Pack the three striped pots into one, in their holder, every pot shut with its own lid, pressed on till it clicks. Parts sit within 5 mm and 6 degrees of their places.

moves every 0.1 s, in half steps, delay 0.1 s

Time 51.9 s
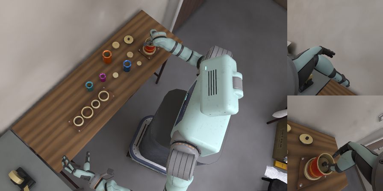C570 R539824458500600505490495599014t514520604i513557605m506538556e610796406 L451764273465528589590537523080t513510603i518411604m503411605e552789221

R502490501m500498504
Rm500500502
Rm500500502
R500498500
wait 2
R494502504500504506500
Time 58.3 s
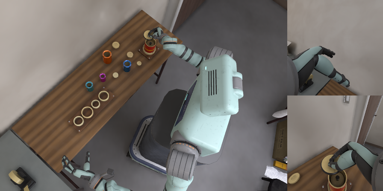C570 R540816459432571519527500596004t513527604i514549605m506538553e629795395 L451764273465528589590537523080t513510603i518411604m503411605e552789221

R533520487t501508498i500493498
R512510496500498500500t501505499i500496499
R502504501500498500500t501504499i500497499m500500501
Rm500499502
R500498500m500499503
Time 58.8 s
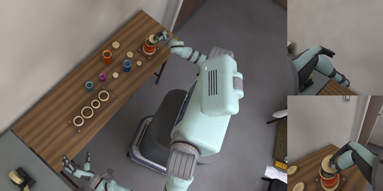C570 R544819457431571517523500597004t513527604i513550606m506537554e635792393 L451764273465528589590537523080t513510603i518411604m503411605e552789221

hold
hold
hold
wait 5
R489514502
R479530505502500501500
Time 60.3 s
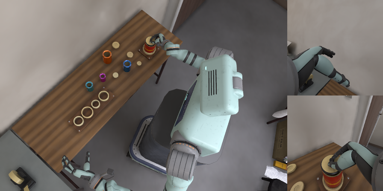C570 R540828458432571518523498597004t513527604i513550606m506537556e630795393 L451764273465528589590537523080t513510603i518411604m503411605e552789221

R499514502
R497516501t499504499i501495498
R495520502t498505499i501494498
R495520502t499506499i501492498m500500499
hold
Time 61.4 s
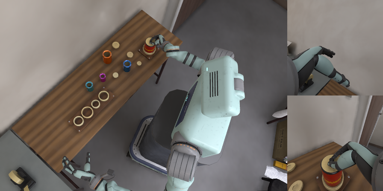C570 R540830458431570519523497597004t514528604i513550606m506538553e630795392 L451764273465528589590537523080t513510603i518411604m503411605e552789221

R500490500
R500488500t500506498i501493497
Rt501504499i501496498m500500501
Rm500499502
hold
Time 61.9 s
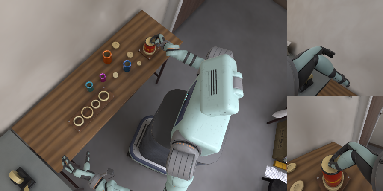C570 R540828458432571518523498597005t513526604i513550605m506538554e630795392 L451764273465528589590537523080t513510603i518411604m503411605e552789221

Rt501504499m499500502
hold
hold
R500502500
R500508500
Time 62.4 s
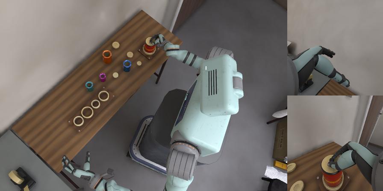C570 R540828458432571518523498597005t514526604i513550605m505537556e630795392 L451764273465528589590537523080t513510603i518411604m503411605e552789221

R500508500
R500504500
Rt500504499m500500501
R500502500t500505499i500494499
Rt500506498i501493498m500500499
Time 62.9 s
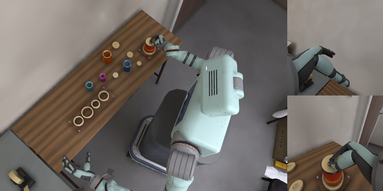C570 R540830458431570518523497597004t515527604i514551605m505537556e630795392 L451764273465528589590537523080t513510603i518411604m503411605e552789221

Rt500507498i501492498
Rt500505498i501493498
R498500499t500502500i500498500m500500501
R498498499t500499500i500501500
R498496499t500498500i500502500
R500492500t500498500i499502500
R500478500t500497500i499503500e508496507
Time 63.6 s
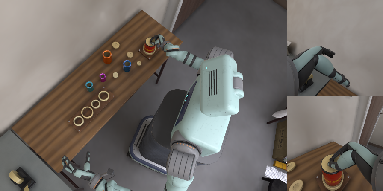C570 R540829458432571518523498597006t514526604i513552606m505537557e630795392 L451764273465528589590537523080t513510603i518411604m503411605e552789221

R503464497t500494500i500507499m500500501e512494509
R512450490t499489500i500512499m500500502e520492499
R522438481t499485500i500515500e527488491
R529434474t499482500i500517500m500500502e533486485
R532434471t500481500i500517500m500499504e534486483
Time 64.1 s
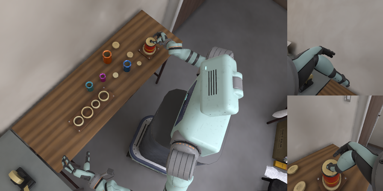C570 R544817454432571518523498597026t513513604i513566605m505537558e636792391 L451764273465528589590537523080t513510603i518411604m503411605e552789221

R533436470t500482500i500517500e534486483
R532438471t500485499i500515499e530486483
R526450478e522488487
R516464485e516492491
R507480492t500498499e508496496
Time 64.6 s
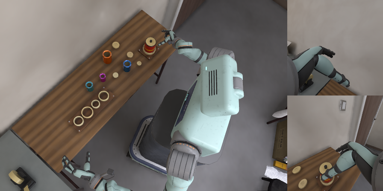C570 R552801447432571518523498597058t513491604i513588604m505536562e643789387 L451764273465528589590537523080t513510603i518411604m503411605e552789221

hold
R499498502
hold
hold
hold
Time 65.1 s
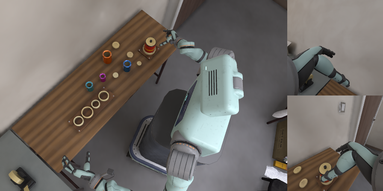C570 R553800446432571518523498597060t513489603i513587604m505536562e643789387 L451764273465528589590537523080t513510603i518411604m503411605e552789221

hold
hold
hold
hold
hold
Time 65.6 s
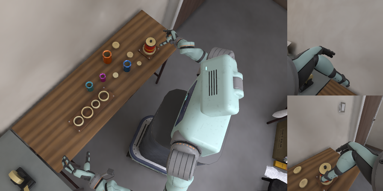C570 R553800446432571518523498597060t513489603i513587604m505536562e643789387 L451764273465528589590537523080t513510603i518411604m503411605e552789221

done
